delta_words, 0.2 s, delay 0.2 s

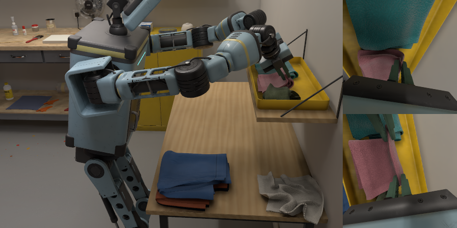R 406 493 1282, 54 80 25, 84 -53 -9, 9. L 416 495 1395, 46 81 -36, 84 -53 -10, 8. Base. Camera 1717, -2 45 89, 100 4 0

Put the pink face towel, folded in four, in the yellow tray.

R right 30 down 25 near 3 tipleft 2 close 4 L right 30 down 25 near 4 tipleft 1 close 4 B500500500
